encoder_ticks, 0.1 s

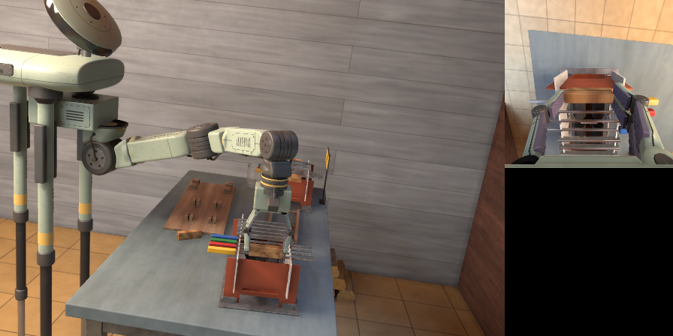R joints 10 108 93 46 75 100 28, 779 -370 171, 0 0 -100, -100 -8 0, 79. Torso joints 612. Base. Camera 815 -1494 659, -8 96 -26, 99 11 11
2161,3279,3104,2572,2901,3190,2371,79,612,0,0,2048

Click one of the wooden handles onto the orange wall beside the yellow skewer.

2160,3276,3105,2575,2902,3187,2369,71,612,0,0,2048
